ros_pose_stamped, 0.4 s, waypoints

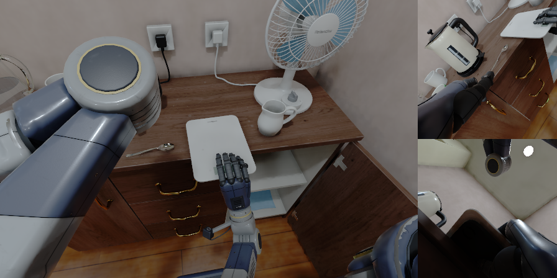R 427 -99 807, 98 3 17, -18 18 97, 7, tips 16 35 124, 22 58 126, 4 56 125, -12 53 122, -28 53 109. L 300 275 896, 1 0 -100, -93 38 -1, 0, tips 64 -95 80, 23 -81 105, 5 -84 111, -13 -79 106, -32 -69 91. Camera 109 -12 1279, 64 -10 -76, -16 -99 0
right_pose: {position: {x: 0.4268, y: -0.0995, z: 0.8065}, orientation: {x: 0.401, y: 0.502, z: 0.497, w: 0.583}}
right_gripper: {position: 0.0074}
right_thumb: {thumb_x: 0.0165, thumb_y: 0.0347, thumb_z: 0.1239}
right_index: {index_x: 0.0225, index_y: 0.0584, index_z: 0.1261}
right_middle: {middle_x: 0.0044, middle_y: 0.0558, middle_z: 0.1255}
right_ring: {ring_x: -0.0121, ring_y: 0.0532, ring_z: 0.1220}
right_little: {little_x: -0.0280, little_y: 0.0531, little_z: 0.1094}
left_pose: {position: {x: 0.2998, y: 0.2747, z: 0.8962}, orientation: {x: -0.559, y: 0.829, z: -0.003, w: 0.002}}
left_gripper: {position: 0.0000}
left_thumb: {thumb_x: 0.0645, thumb_y: -0.0954, thumb_z: 0.0797}
left_index: {index_x: 0.0229, index_y: -0.0806, index_z: 0.1052}
left_middle: {middle_x: 0.0048, middle_y: -0.0843, middle_z: 0.1111}
left_ring: {ring_x: -0.0134, ring_y: -0.0788, ring_z: 0.1058}
left_little: {little_x: -0.0315, little_y: -0.0691, little_z: 0.0915}

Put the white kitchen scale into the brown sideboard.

right_pose: {position: {x: 0.4154, y: -0.0989, z: 0.8288}, orientation: {x: 0.402, y: 0.502, z: 0.497, w: 0.583}}
right_gripper: {position: 0.0000}
right_thumb: {thumb_x: 0.0206, thumb_y: 0.0736, thumb_z: 0.1028}
right_index: {index_x: 0.0192, index_y: 0.0331, index_z: 0.1140}
right_middle: {middle_x: 0.0047, middle_y: 0.0435, middle_z: 0.1186}
right_ring: {ring_x: -0.0115, ring_y: 0.0455, ring_z: 0.1184}
right_little: {little_x: -0.0278, little_y: 0.0537, little_z: 0.1093}
left_pose: {position: {x: 0.2999, y: 0.2750, z: 0.8961}, orientation: {x: -0.559, y: 0.829, z: -0.003, w: 0.002}}
left_index: {index_x: 0.0229, index_y: -0.0799, index_z: 0.1053}
left_middle: {middle_x: 0.0048, middle_y: -0.0843, middle_z: 0.1110}
left_ring: {ring_x: -0.0135, ring_y: -0.0793, ring_z: 0.1064}
left_little: {little_x: -0.0315, little_y: -0.0690, little_z: 0.0915}
